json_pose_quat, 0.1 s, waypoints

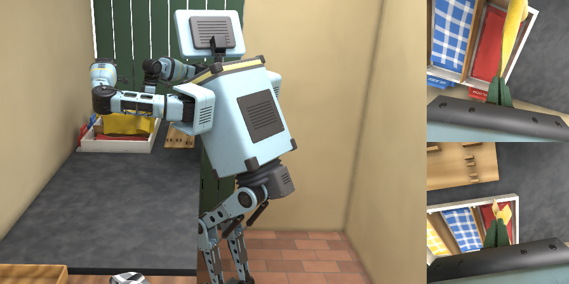R 428 159 997, 5 10 -99, -74 67 3, 2. L 548 300 1000, -1 0 -100, -75 66 0, 2. Base. Camera -1041 1384 1569, 61 -71 -36, -75 -66 3
{"right": {"position": [0.428, 0.159, 0.997], "rotation": [0.041, -0.402, 0.914, 0.036], "gripper": 0.002}, "left": {"position": [0.548, 0.300, 1.000], "rotation": [0.003, 0.413, -0.911, -0.001], "gripper": 0.002}, "base": [0.000, 0.000, 0.000]}

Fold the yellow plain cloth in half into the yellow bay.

{"right": {"position": [0.427, 0.159, 0.997], "rotation": [0.042, -0.402, 0.914, 0.035]}, "left": {"position": [0.547, 0.301, 1.000], "rotation": [0.002, 0.416, -0.909, 0.000], "gripper": 0.003}, "base": [0.032, -0.036, -0.069]}
